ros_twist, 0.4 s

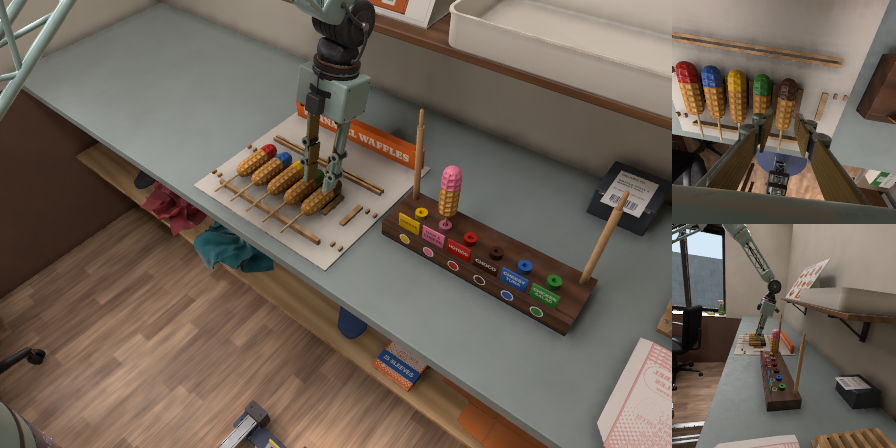R 830 27 873, -24 6 -97, 1 -100 -7, 41. Camera 252 -576 1622, 48 47 -74, 65 -76 -7

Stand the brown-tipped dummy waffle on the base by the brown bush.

twist: {linear: {x: 0.000, y: 0.000, z: -0.004}, angular: {x: 0.00, y: 0.00, z: 0.00}}
gripper: {position: 0.041}
